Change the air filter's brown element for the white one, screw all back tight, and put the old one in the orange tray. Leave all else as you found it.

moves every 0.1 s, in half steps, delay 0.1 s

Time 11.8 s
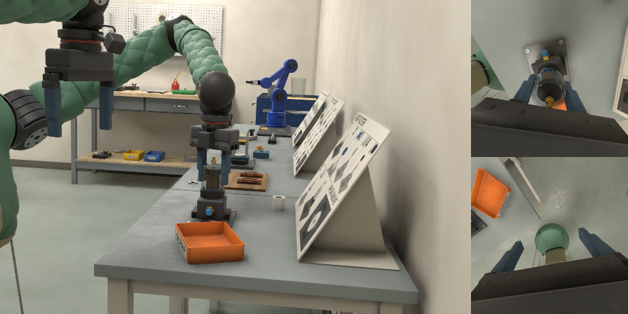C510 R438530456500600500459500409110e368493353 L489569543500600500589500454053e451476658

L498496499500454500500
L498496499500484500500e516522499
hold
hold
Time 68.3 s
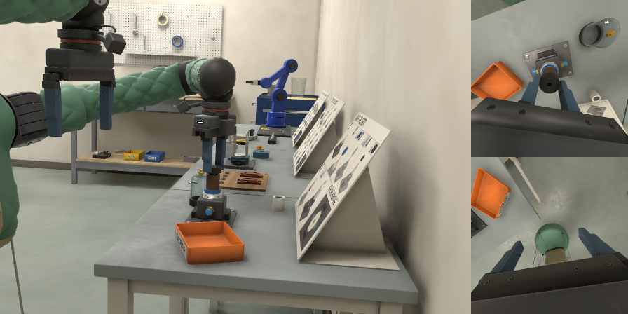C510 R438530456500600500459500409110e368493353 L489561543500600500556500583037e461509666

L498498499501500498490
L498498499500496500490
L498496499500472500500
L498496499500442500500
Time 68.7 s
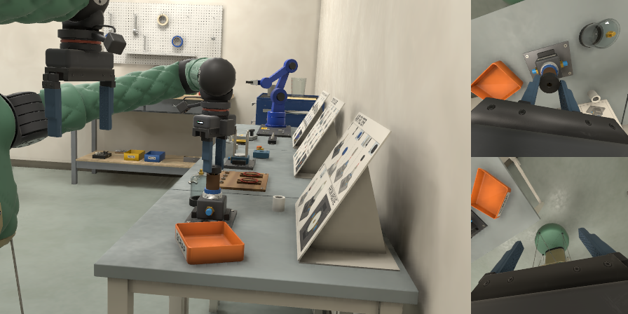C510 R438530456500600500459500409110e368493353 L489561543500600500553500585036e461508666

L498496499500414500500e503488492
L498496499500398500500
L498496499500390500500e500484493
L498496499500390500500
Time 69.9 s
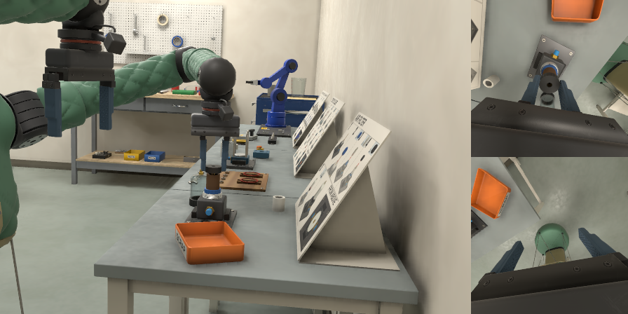C510 R438530456500600500459500409110e368493353 L489561543500600500402500480036e458499665

L497496500500390500500e500482490
L497496500500388500500
L497496500500390500500e500478487
L497496500500390500500
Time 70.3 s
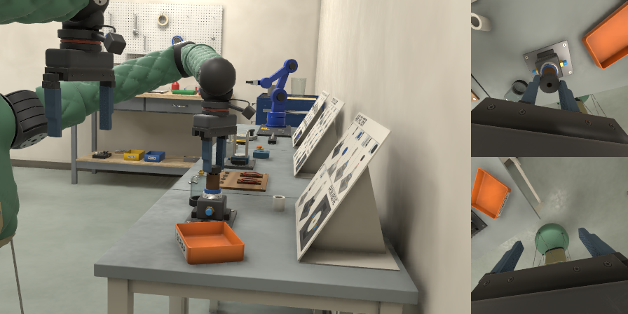C510 R438530456500600500459500409110e368493353 L489561543500600500449500414036e457495665

L497496500500390500500e500480487
L497496500500390500500
L497496500500390500500e499474482
L497494500500390500500
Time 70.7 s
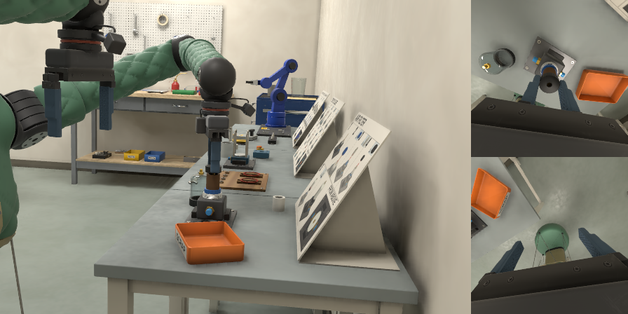C510 R438530456500600500459500409110e368493353 L489561543500600500530500405036e455490664

L497494500500392500500e498474483
L497492500500394500500
L497492500500408500500e499476484
L497492500500426500500e499478484
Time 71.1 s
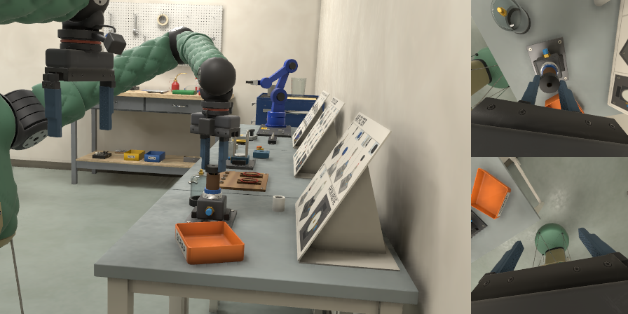C510 R438530456500600500459500409110e368493353 L489561543500600500589500455036e453484663

L498494499500458500500
L498496499
hold
hold
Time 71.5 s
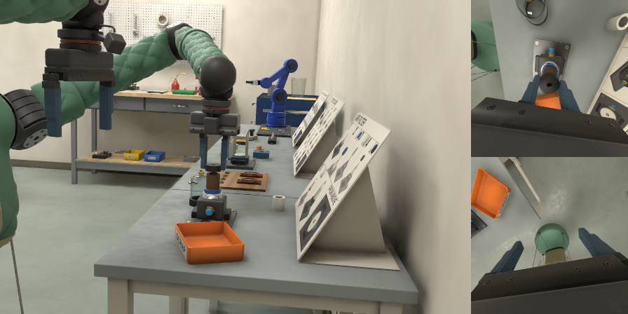C510 R438530456500600500459500409110e368493353 L489560543500600500598500480036e452481662

L498482499
L502468497500504500500
L519468484500506500500
L542480471501506498500
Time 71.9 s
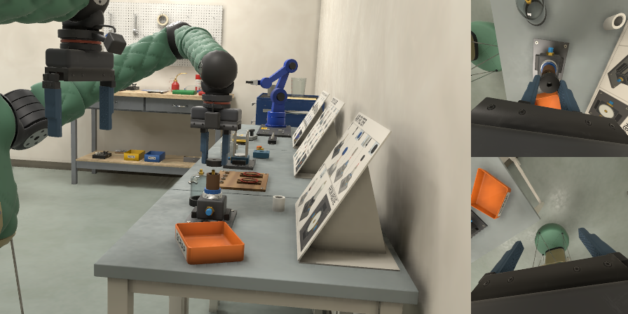C510 R438530456500600500459500409110e368493353 L490556543500600500598500478036e451481662

L561508458501508498500e542494437
L574532451500508500500e552504427
L576552452500508500500e558516426
R497496500 L567564457498508499500e556526432
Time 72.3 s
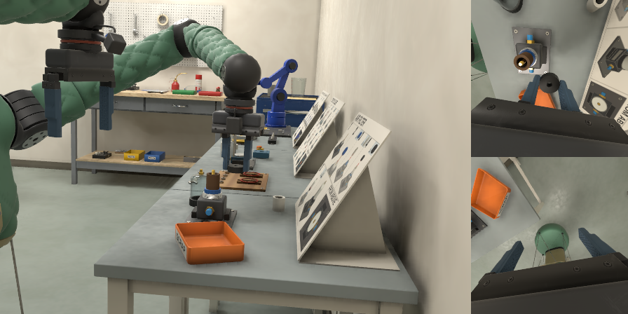C510 R439530455500600500459500409110e368493353 L505560533499600501596501473036e459479650

L558576463500508497500e554534438
L547580470500508497500e549540444
L533580480498508499500e541540456
L520572487498506499500e534540468
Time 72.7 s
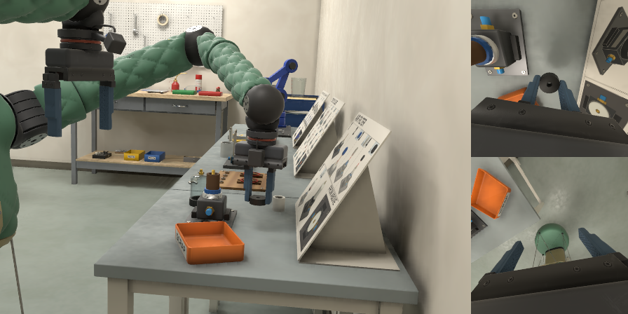C510 R438530456500600500459500409110e368492353 L517577526499600501594501467036e469485639

L508558496498506499500e529552484
L500546500e526560499
L497532500e520546497
L497516500500500500515
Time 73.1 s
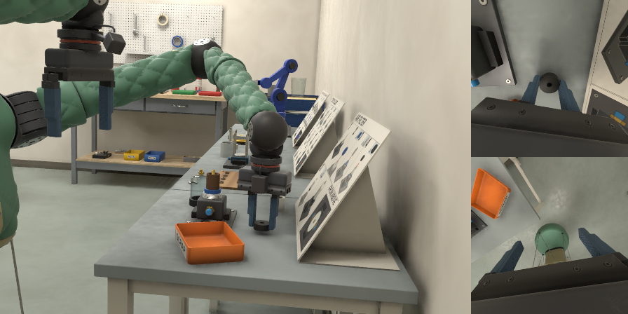C510 R438530455500600500459500409110e368493353 L519589524500600500593500464036e474494637

L497506500
hold
hold
hold
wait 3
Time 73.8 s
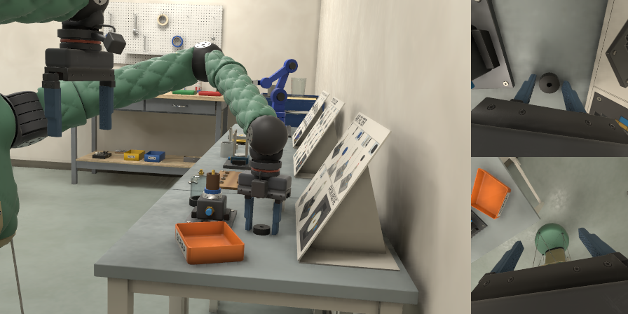C510 R438530455500600500459500409110e368492353 L519591524500600500593500464051e475496637

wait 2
L498482503
L496462502
L493436502
L488416506e486472505
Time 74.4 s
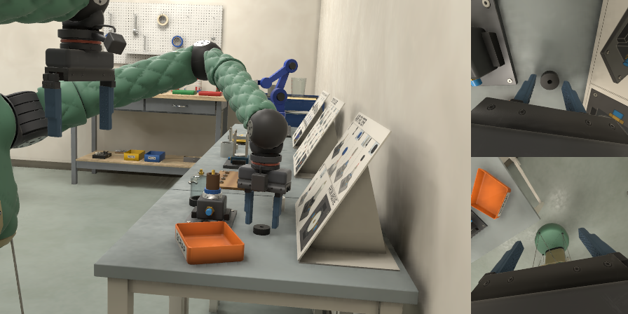C510 R438530456500600500459500409110e368492353 L518586525499600500593500464051e474495637

L474408515e479466514
L460404523500498500500e472468527
L448414533500496500500e468478539
L434426541e464482545
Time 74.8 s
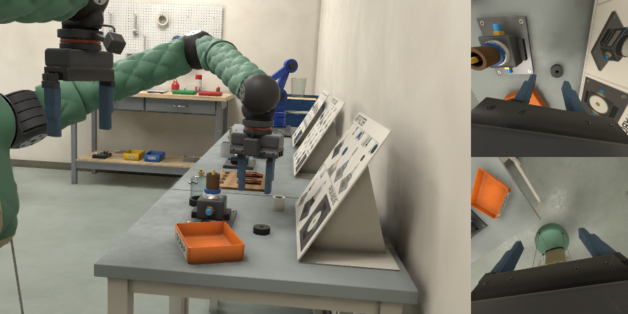C510 R438530455500600500459500409110e368492353 L512566529500600500594500465051e468488643

L427442548500498500500e462488551
L420456550e462496554
L424478548502498501500e468506549
L437504541502496501500e480514537
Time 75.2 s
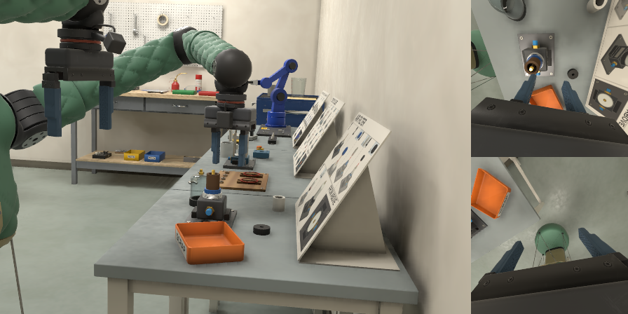C510 R438529456500600500459500409110e368493353 L496555539501600500594499466051e458484657

L459530524e494520521
L481548508e510520503
L493552502500498500500e516520492
L497544500
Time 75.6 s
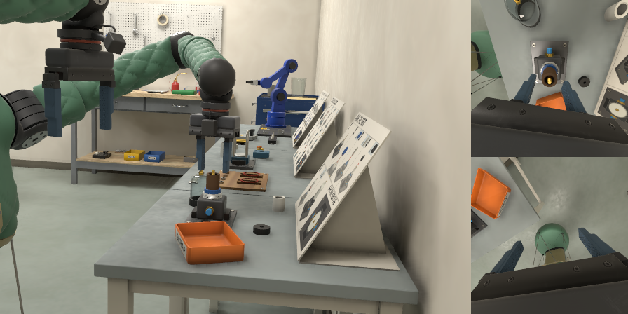C510 R438529456500600500459500409110e368493353 L489563543500600500595500468051e454488663

L497528500
L497514500
L497506500
hold
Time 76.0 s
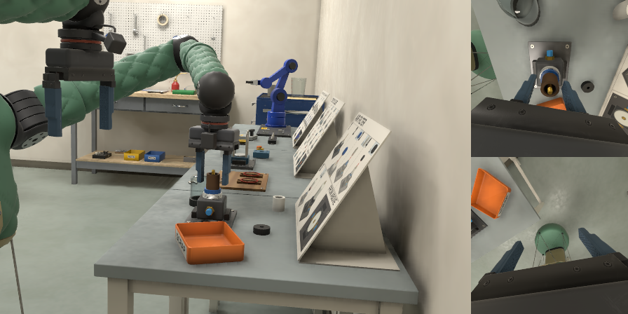C510 R438530456500600500459500409110e368493353 L489569544500600500595500468051e456490663

hold
L498496499500500500460
L498496499500500500460
L497496500500500500460
L497496500500500500461
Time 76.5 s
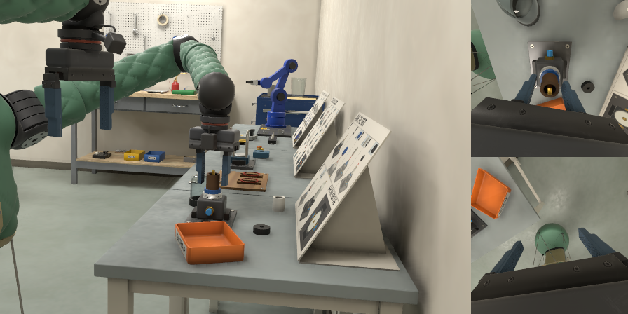C510 R438530456500600500459500409110e368493353 L489569543500600500595500468039e456491663

hold
hold
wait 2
L498480499
L498460499
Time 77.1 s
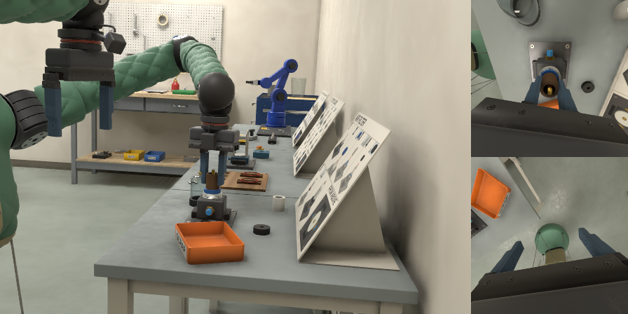C510 R438530456500600500459500409110e368493353 L489569544500600500595500468030e456491663

L497438500500502500500e494478491
L498430496500504500500
L497440478500508500500
L498462453502510501500
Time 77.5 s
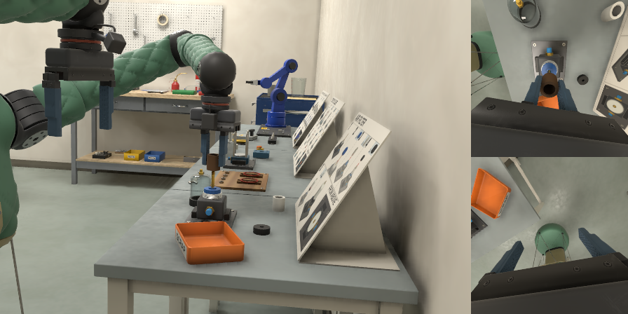C510 R438529456500600500459500409110e368493353 L489556543500600500594500466030e454487664

L502486424502512501500
L502510404500512500500e552476404
L499526394498514499500e555480393
L499532394498514499500e553490392
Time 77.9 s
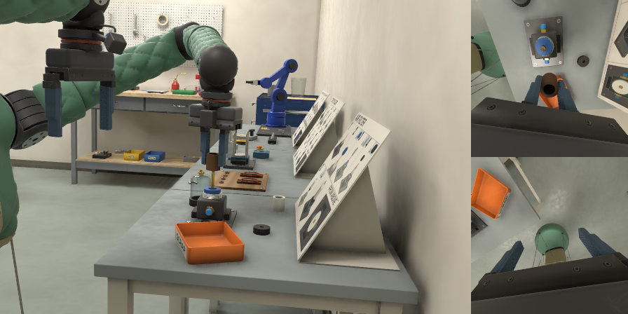C510 R439530456500600500459500409110e368493353 L490556526499600501591501458030e460481650

L500540400498514499500
L499546407498514499500
L500548420498514499500
L499548437498512499500e536520425
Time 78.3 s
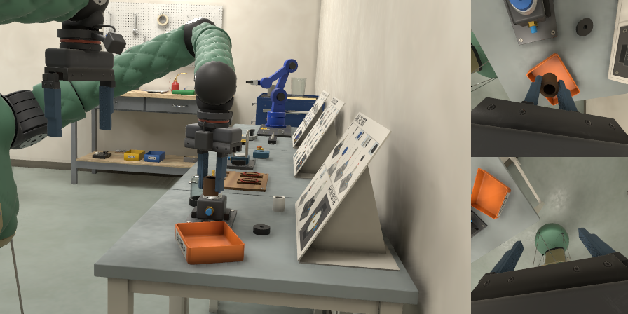C510 R438530455500600500459500409110e368493353 L490565504500600501586501448030e470480628

L500546457498512499500e529520442
L499538472498510499500
L498528486500508500500
L500516497500506500500
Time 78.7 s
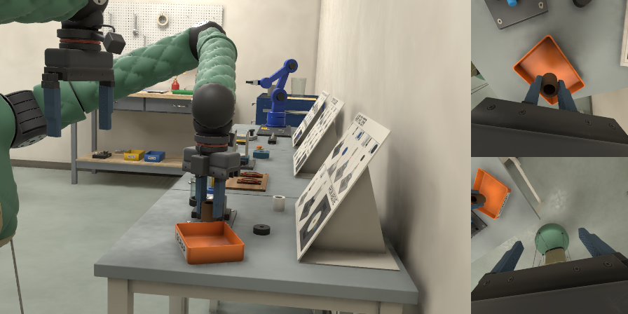C510 R438530455500600500459500409110e368492353 L490575495500600501581500442030e476483616

L499508502
hold
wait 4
L500496503
hold
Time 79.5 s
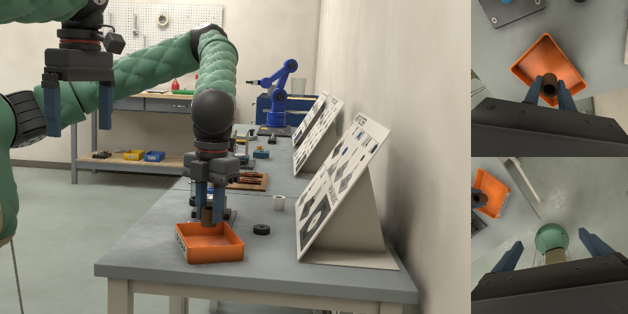C510 R438530455500600500459500409110e368492353 L490577495500600501580500440030e477484615

hold
hold
L498516503
L498534503
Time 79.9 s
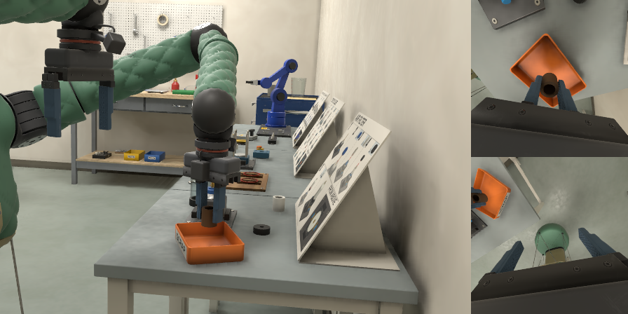C510 R438530455500600500459500409110e368492353 L490577495500600501580500440030e477484615

L499544502
L499542502e514524485
L499532502e511520488
L499518502498500499516e509516492
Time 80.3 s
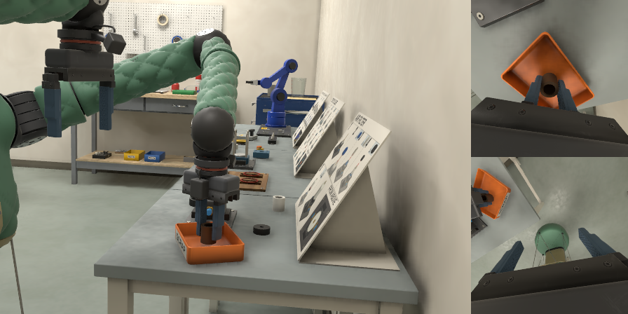C510 R438530455500600500459500409110e368492353 L490586495500600501580501440030e479488614

hold
L498500503
hold
L499498502
hold
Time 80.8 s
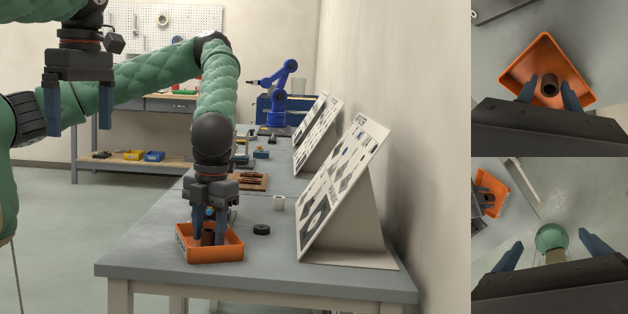C510 R438530455500600500459500409110e368492353 L490588495500600500580500440046e480489613

hold
L499482502
L499464502
L499448504500498500500
L501440508500496500504e490482507
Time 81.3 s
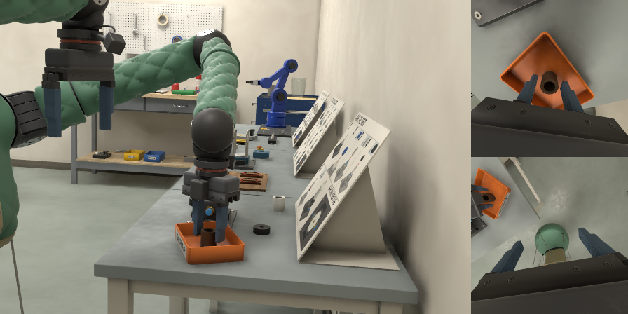C510 R438530455500600500459500409110e368492353 L490585495500600500580500440046e479488614

L512446527500492500500e488486523
L526460552500490500507e486498542
L538474573500488500500e485508561
L544480588500486500504e483514570
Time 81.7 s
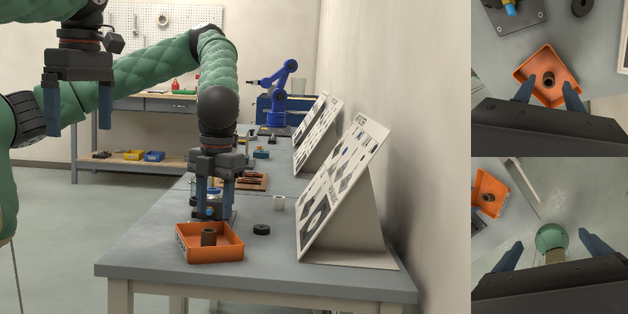C510 R438530455500600500459500409110e368493353 L493574501500600500583500444053e475484621

L548484593500484500500e481516573
L548488593500484500503e479520569
L546492592500486500500e479524564
L549494594500486500500e479524562
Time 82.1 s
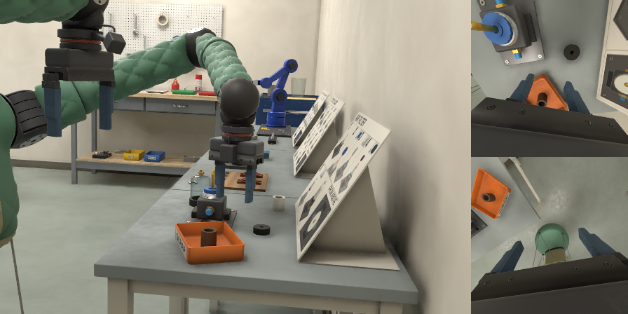C510 R438530456500600500459500409110e368493353 L504571520500600500589500454060e470486638

L548496593501486498500e480524557
L548500593503486500500e481526553
L548502593502484501500e480526550
L546502589500486500500e481526546
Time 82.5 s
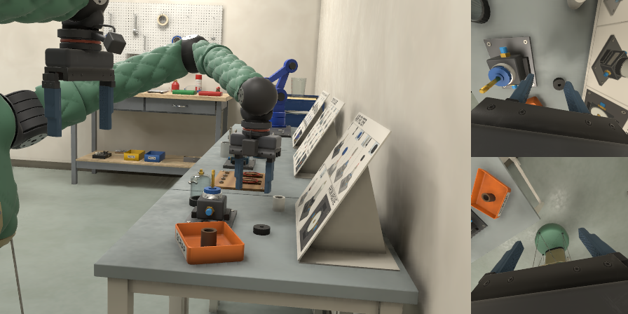C510 R438530456500600500459500409110e368493353 L515571540500600500593500464060e463491654

L544506588501486498500e485544546
L542508584501486498500e490556543
L538512573501486498500
L533512562500486500500
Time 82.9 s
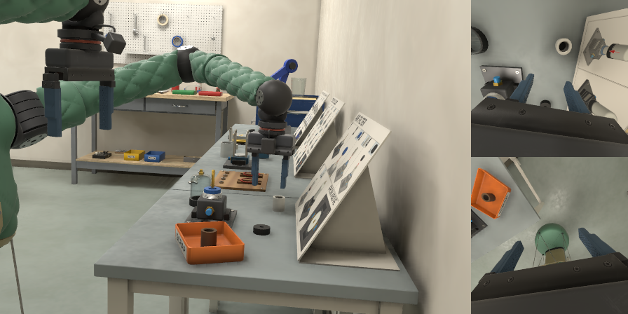C510 R438530456500600500459500409110e368493353 L525573560500600500597500474060e458500666

L522514547500486500500
L516516535501488498500
L509514522501490498500
L504510511
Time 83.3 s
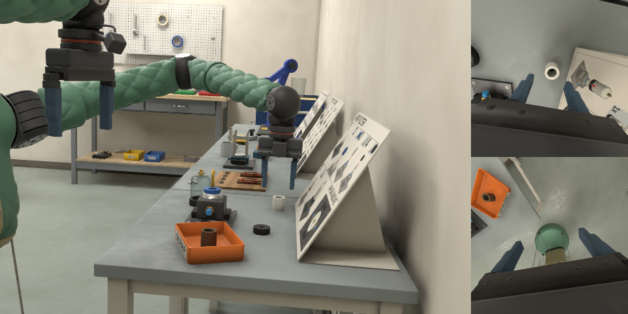C510 R438530456500600500459500409110e368493353 L531577571500600500599500484060e455505672

L500504503500496500500
hold
hold
hold
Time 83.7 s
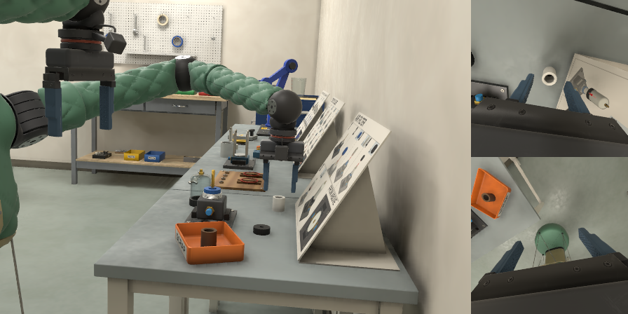C510 R438530456500600500459500409110e368493353 L532579572500600500599500488060e455506672

hold
L497496498
L496496495
L496494495
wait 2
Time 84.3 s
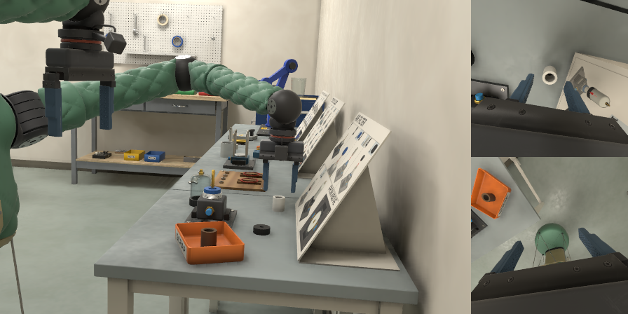C510 R438530456500600500459500409110e368493353 L532579572500600500599500488060e455506672

hold
L497512500500500500496e511498486
L497528500500500500489
L498538499
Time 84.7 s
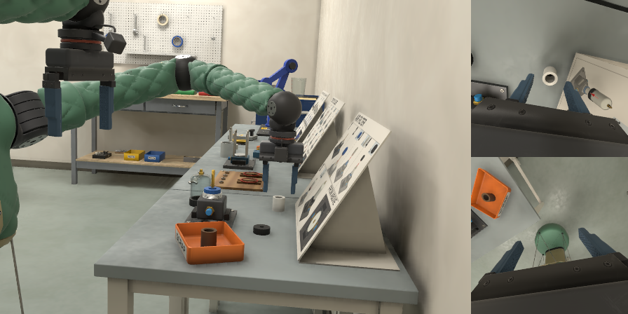C510 R438530456500600500459500409110e368493353 L532581572500600500599500488059e455506672

L498538499501500498497
L498530499
L497516500
L497504500
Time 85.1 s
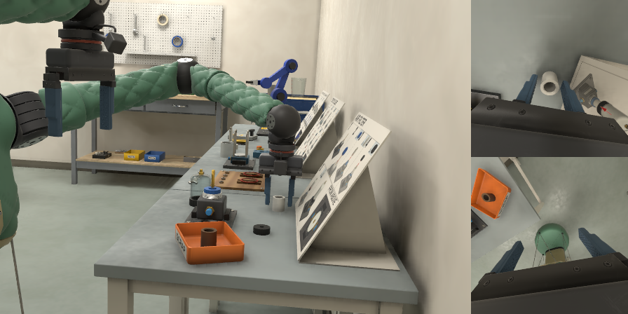C510 R439530456500600500459500409110e368493353 L532589572500600500599500488047e457508671

hold
L497496498500500500460
L498496499500500500460
L498496499500500500469
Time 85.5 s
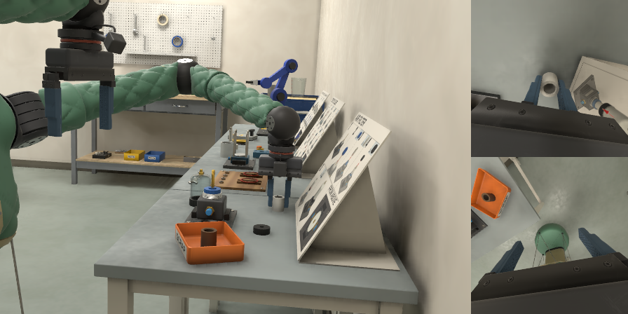C510 R438529456500600500459500409110e368493353 L532589572500600500599500488030e457509671

hold
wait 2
L498482499
L497464498
L488440493500502500500e502480491
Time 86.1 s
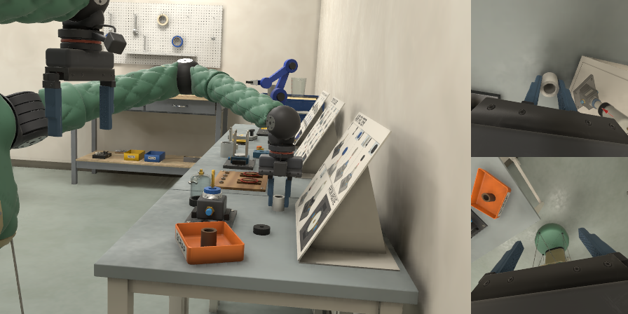C510 R439530456500600500459500409110e368493353 L532588572500600500599500488030e457509671

L476422485500504500500e499472492
L458418473500506500500e498468489
L445424464502508501500
L435428457502508501500
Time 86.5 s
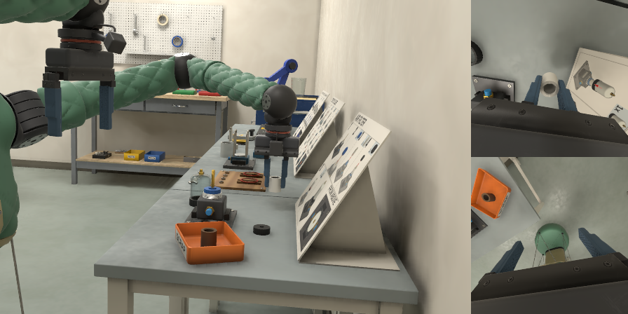C510 R438529456500600500459500409110e368492353 L527574569500600500599500485030e454503672

L430436453500508500500
L425440449500510500500e504470481
L422448447499510502500e505466476
L422456447499510502500
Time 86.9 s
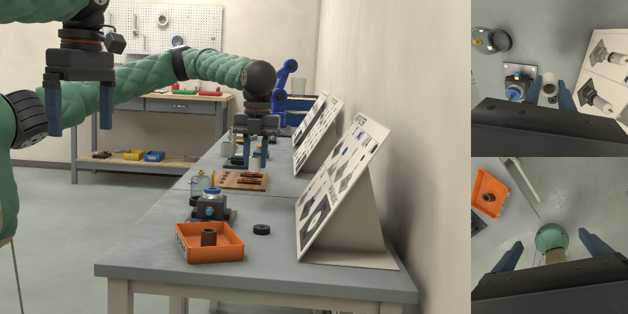C510 R438530456500600500459500409110e368492353 L512560559501600500598499478030e453497671

L425464449500510500500
L434474455502508501500
L438486459500508503500
L454502468499508502500e511486478
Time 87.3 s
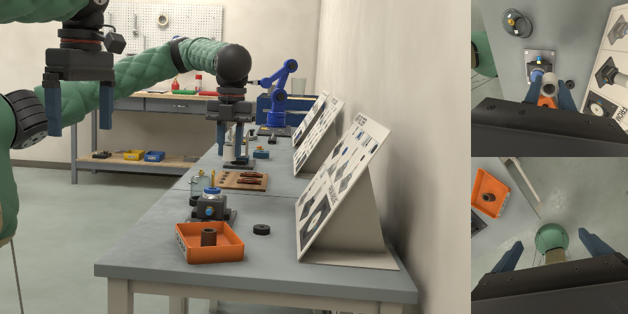C510 R438529456500600500459500409110e368493353 L497552548500600501596500471030e453491667

L467512478500508500500e513496482
L481514488500506500500e512504487
L491512496500504500500e510506493
L496506499e509506494
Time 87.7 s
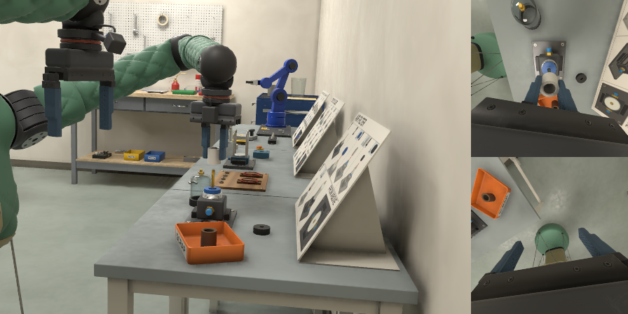C510 R438530456500600500459500409110e368493353 L490554543500600501594500466030e455490664

L497500500e506502495
hold
hold
L498512499
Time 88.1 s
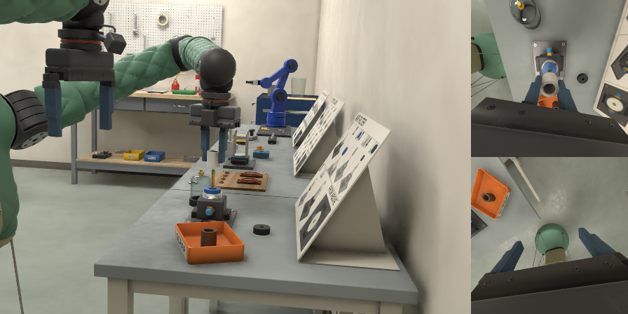C510 R438530456500600500459500409110e368493353 L489556543500600500594500465030e455490664

L498528499
L500542500
L499546502
L497540500e514516495
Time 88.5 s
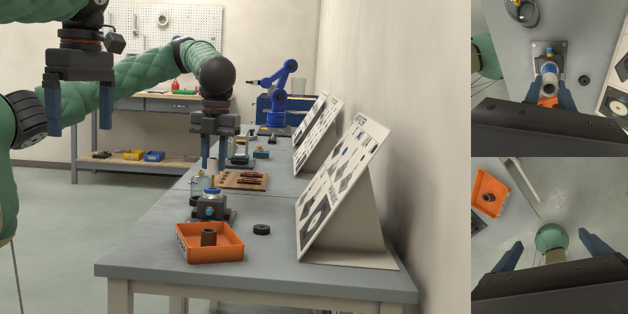C510 R438530456500600500459500409110e368493353 L490562543500600501594500465030e456492664

L496528499498502499500e510508493
L496516499
L498510499500500500500
L500504500
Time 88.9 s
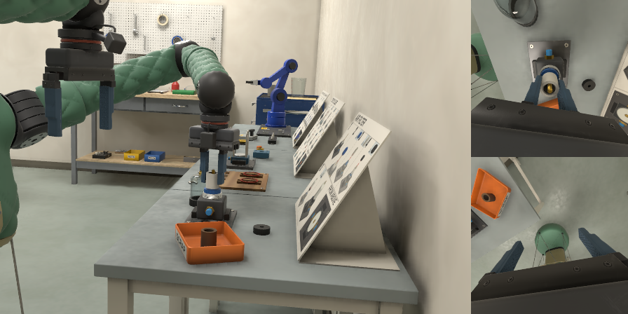C510 R438530456500600500459500409110e368492353 L489569543500600500594500465030e457495664

hold
hold
L498498499
L498498499500500500516
hold
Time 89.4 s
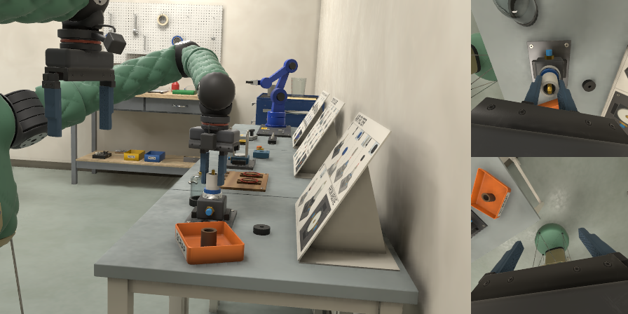C510 R438530456500600500459500409110e368493353 L489569543500600500594500465030e458495664

L497496500
hold
hold
hold
